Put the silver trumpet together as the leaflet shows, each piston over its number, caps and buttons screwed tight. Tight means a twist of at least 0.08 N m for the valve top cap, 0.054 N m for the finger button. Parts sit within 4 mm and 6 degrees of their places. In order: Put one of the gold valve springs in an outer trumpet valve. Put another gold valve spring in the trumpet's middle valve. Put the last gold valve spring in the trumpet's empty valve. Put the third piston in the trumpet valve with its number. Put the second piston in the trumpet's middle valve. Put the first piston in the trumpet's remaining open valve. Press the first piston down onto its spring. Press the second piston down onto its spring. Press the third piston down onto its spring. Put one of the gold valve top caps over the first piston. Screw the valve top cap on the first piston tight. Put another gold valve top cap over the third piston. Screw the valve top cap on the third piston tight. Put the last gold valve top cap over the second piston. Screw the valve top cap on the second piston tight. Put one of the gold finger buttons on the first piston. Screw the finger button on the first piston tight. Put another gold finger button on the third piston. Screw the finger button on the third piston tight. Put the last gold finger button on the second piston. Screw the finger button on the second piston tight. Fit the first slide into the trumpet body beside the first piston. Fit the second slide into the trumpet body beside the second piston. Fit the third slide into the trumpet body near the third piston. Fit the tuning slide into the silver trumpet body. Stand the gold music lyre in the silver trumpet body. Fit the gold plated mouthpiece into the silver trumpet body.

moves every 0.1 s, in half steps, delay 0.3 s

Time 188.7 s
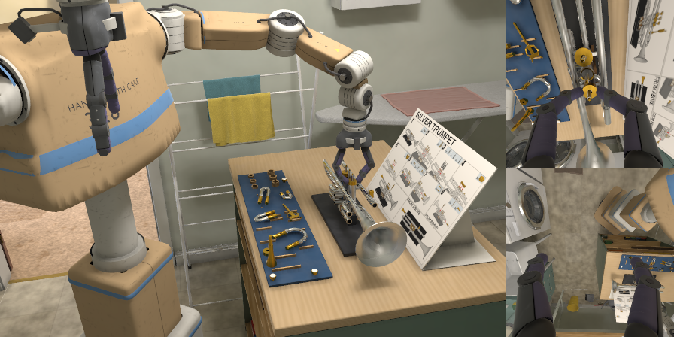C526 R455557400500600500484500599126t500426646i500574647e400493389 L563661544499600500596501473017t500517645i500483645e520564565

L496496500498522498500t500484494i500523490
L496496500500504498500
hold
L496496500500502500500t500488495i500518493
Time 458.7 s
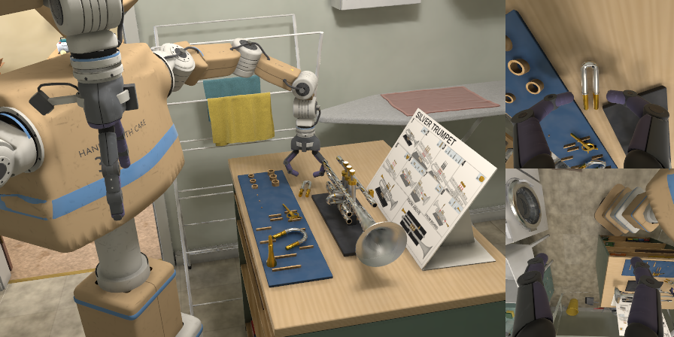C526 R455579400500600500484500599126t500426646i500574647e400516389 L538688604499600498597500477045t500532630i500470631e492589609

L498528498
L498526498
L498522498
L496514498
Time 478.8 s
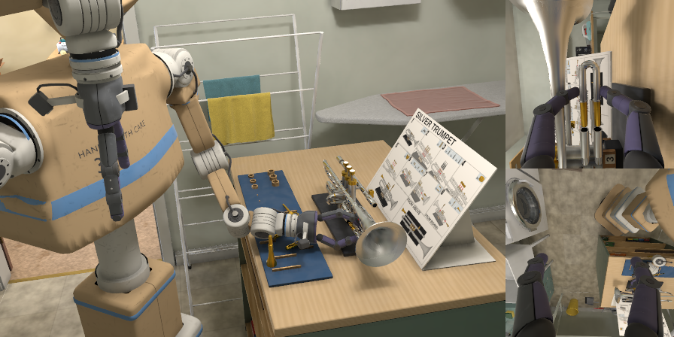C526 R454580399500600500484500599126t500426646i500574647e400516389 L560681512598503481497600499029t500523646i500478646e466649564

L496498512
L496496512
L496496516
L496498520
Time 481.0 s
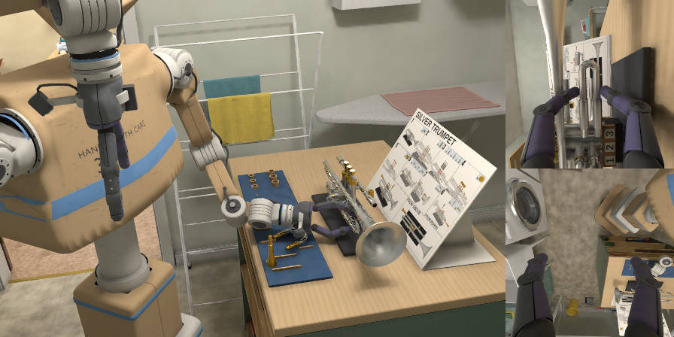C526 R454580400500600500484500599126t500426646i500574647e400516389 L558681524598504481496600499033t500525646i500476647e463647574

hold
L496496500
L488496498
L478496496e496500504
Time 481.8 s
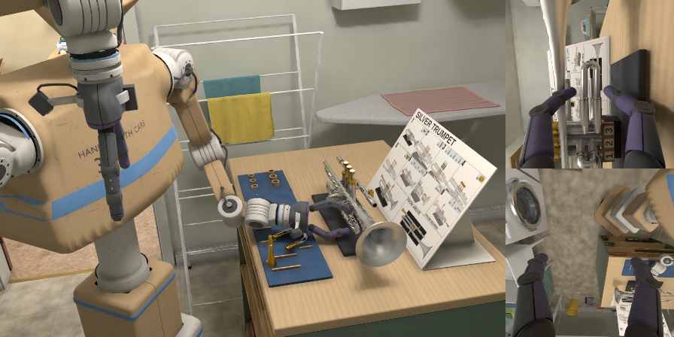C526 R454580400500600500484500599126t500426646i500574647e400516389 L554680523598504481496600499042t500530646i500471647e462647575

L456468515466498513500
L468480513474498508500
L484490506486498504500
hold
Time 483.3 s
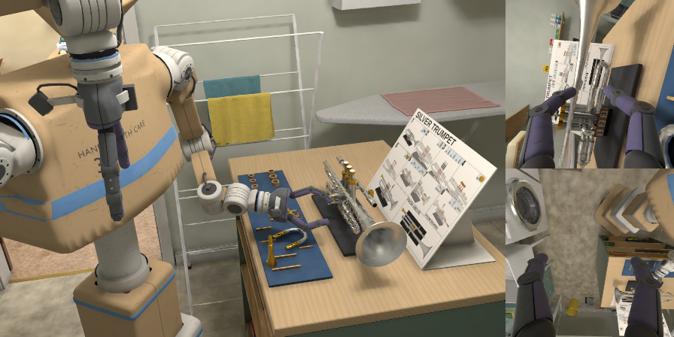C526 R454580400500600500484500599126t500426646i500574647e400516389 L543673525598510482485595474042t500530646i500471647e455645583

Lt500513503i500487503
Lt500527503i500471503
Lt500538499i500462499
Lt500531497i500468497
Lt500517496i500481496
Lt500506498
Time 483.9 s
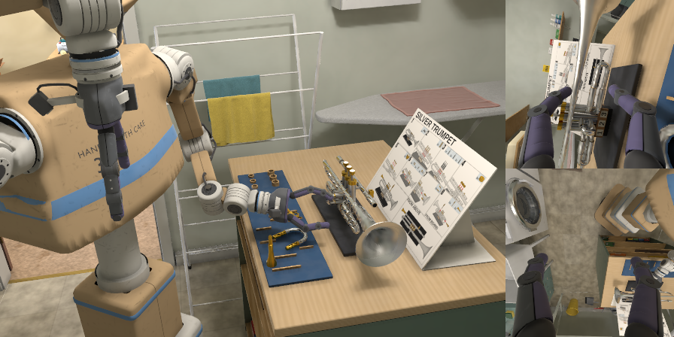C526 R454580400500600500484500599126t500426646i500574647e400516389 L542673525598510482485595474082t500550650i500451651e455645583

hold
hold
L490494504490498502500t500488500i500512500
L480492508482498506500t500487500
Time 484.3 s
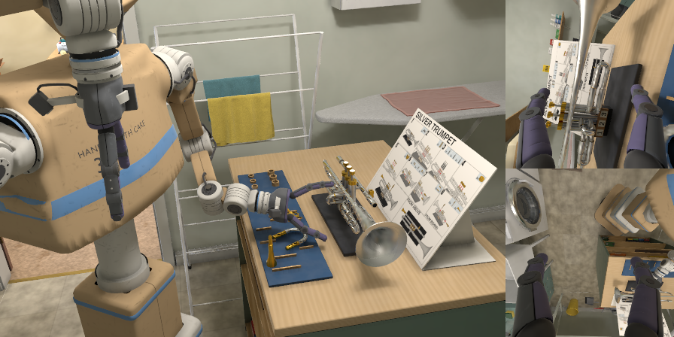C526 R454580400500600500484500599126t500426646i500574647e400516389 L542673525598510482485595474126t500574646i500426647e455645583

L476492510480498508500t500489500i500511500
L476494510480498508500t500493499i500510499
L476494510478496508500t500494500i500511500
L476494510476496508500t500495500i500511500
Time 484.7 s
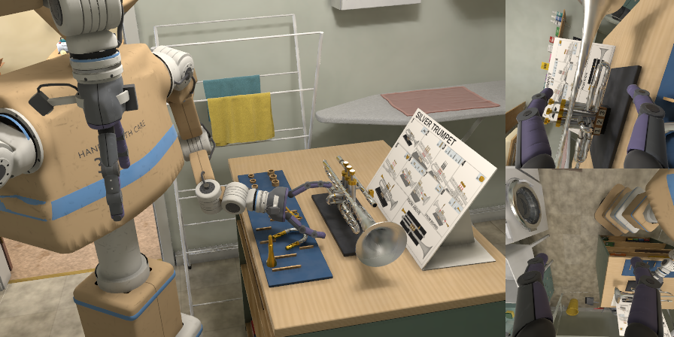C526 R454580400500600500484500599126t500426646i500574647e400516389 L539672527598512482482591464107t500562646i500438647e452644585

L474496510476496508500t500494500i500512499e490492512
L474498510476496510500t500493500i500512495
L474498512476494510500t500492500i500512490
L474498512476494508500t500492499i500513485
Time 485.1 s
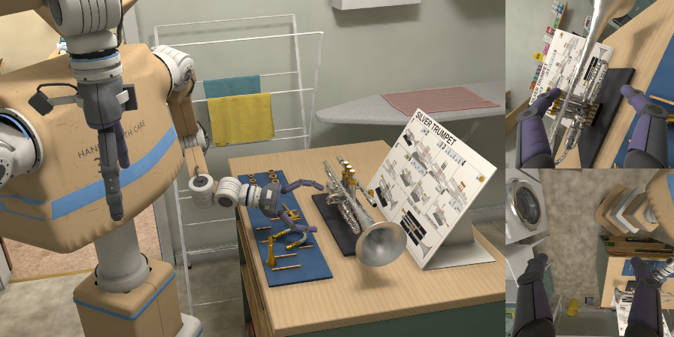C526 R454580400500600500484500599126t500426646i500574647e400516389 L535671529597515482478584450089t500556646i500450647e449642588

L474500510476494508500t500492496i500511489
L476500512476494510500t500492493i500510494
L476500512476494510500t500492490i500510498
L476502512476494508500t500488488i500512500
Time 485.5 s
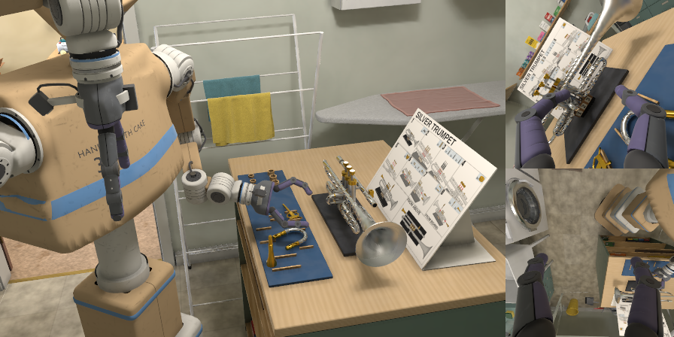C526 R454580400500600500484500599126t500426646i500574647e400516389 L530672531597519483474572435062t500546646i500467634e446640591

L478504510476494508500t500490491i500505500
L480506510476494510500t500492495i500505500
L482506510478494510500t500495499
L482506510478494508500t500495500
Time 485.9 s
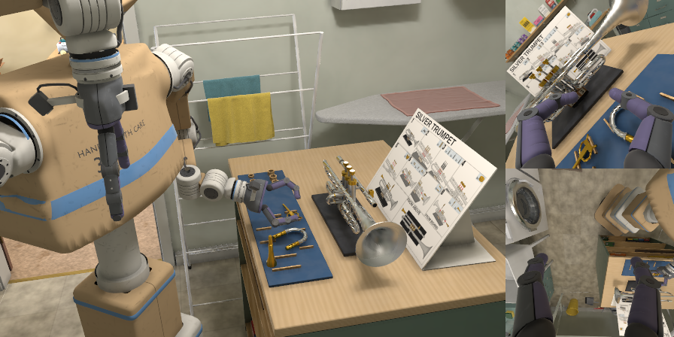C526 R454580400500600500484500599126t500426646i500574647e400516389 L525673534596524483472556422036t500532633i500480631e442638593

L484506508478492508500t500493500
L486508508478492508500t500493500
L488508508480494508500
L490508506482494508500t500501500i500501500e502496506
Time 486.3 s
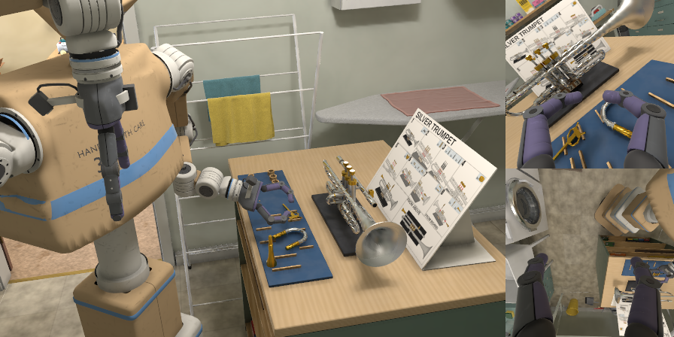C526 R454580400500600500484500599126t500426646i500574647e400516389 L521675536594528483473538412024t500523630i500483631e440637595

L490510506484494506500t500500498i500504498e504498504
L492510506484494506500t500498500i500500499
L496510504486494506500t500498499i500503499
L496510504486494506500t500498501i500498501
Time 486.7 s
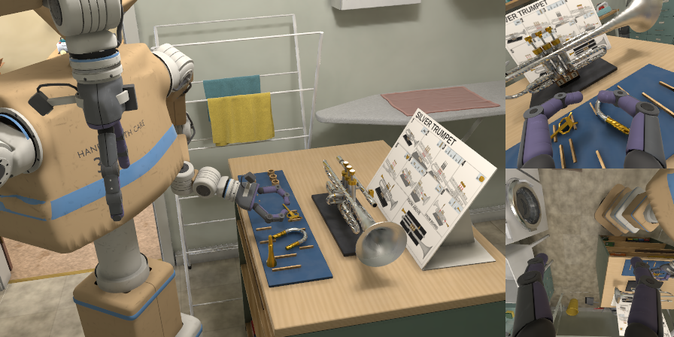C526 R454580400500600500484500599126t500426646i500574647e400516389 L519677537594531484475525406020t500520630i500483631e440636596

L498510502488496504500
L498510502488496504500
L500510502490496504500
L502510502492496504500
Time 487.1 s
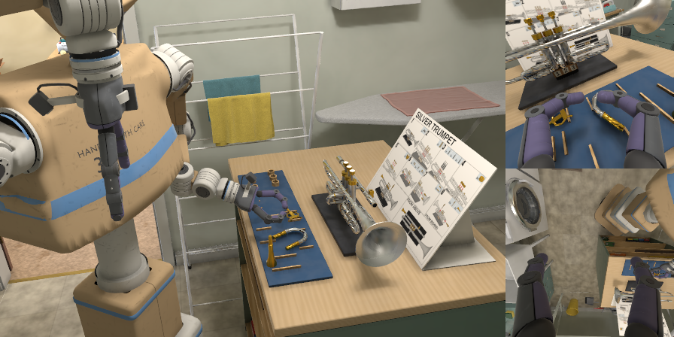C526 R454580400500600500484500599126t500426646i500574647e400516389 L519680538593534484478513403017t500518630i500484630e439636596

L502508500492496504500
L502508500492498504500
L502508500494498502500
L504506500496498502500
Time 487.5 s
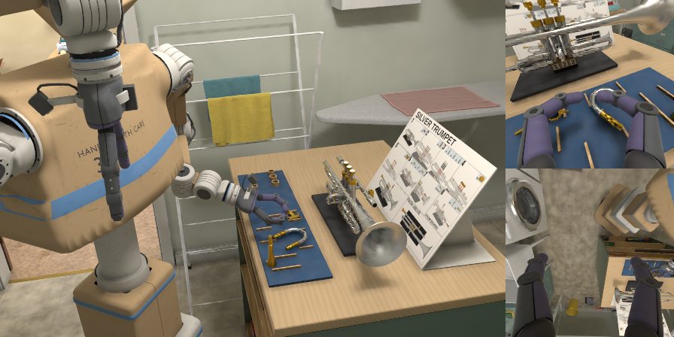C526 R454580400500600500484500599126t500426646i500574647e400516389 L519683538592535484481506402018t500517630i500483630e439636595

L504504500496498502500
L502504500
L500502500498500500500
hold
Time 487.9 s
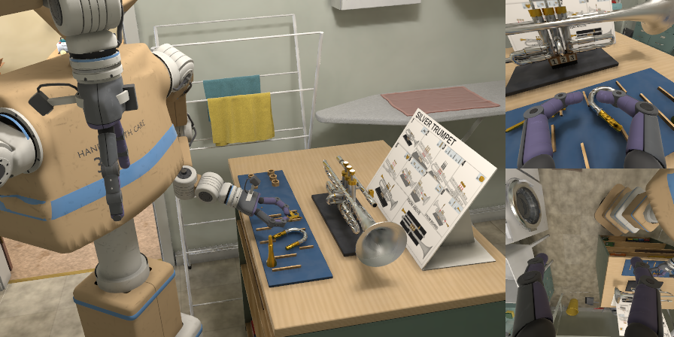C526 R454580400500600500484500599126t500426646i500574647e400516389 L520685538592537484482502402018t500517630i500483630e440637595

hold
L498498500
hold
hold
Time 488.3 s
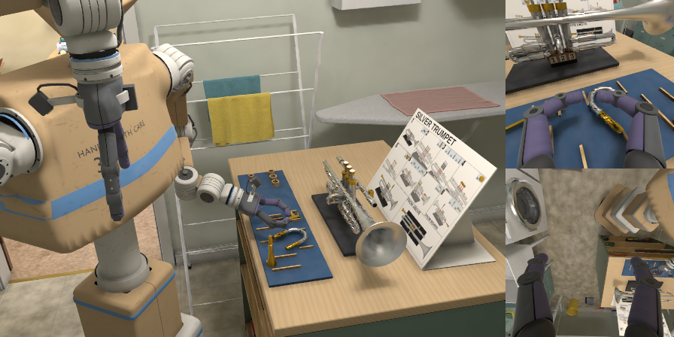C526 R454580400500600500484500599126t500426646i500574647e400516389 L521686538592537484483500402018t500517630i500483630e440637595

hold
L504510498500498502500
L512520498500498504500
L514524498500498506500
L514524496
L512522496
L510518500
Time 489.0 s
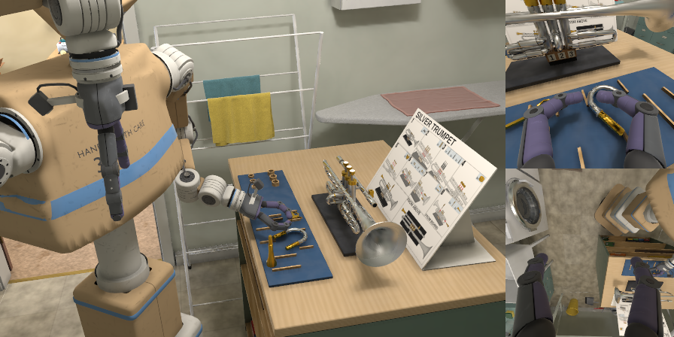C526 R454580400500600500484500599126t500426646i500574647e400516389 L523690538591539485484500401018t500517630i500483630e442639593

L508512500
L504508500
hold
L500498500
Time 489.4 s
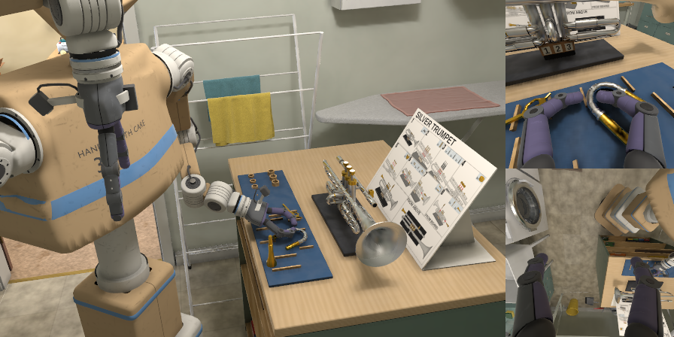C526 R454580400500600500484500599126t500426646i500574647e400516389 L526694537591539485484500401018t500517630i500483630e443640591

Lt500495500i500505500
hold
Lt500496500i500501500
L498498498t500501499i500501499
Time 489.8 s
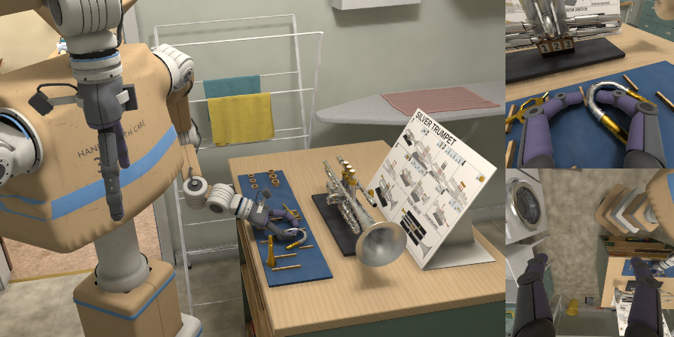C526 R454580400500600500484500599126t500426646i500574647e400516389 L526695537591540485484500401016t500516630i500484631e443640590

Lt500498497i500507496
Lt500493494i500515491
Lt500488492i500522485
Lt500489493i500520487
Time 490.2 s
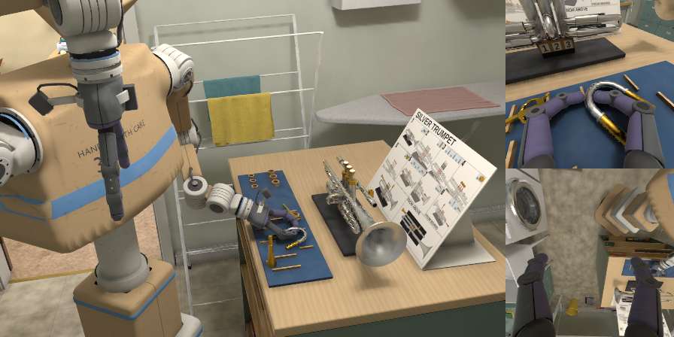C526 R454580400500600500484500599126t500426646i500574647e400516389 L526695537591540485484500401012t500513629i500485631e443640590

Lt500487493i500520488
hold
hold
hold
L498488500t500487491i500521486
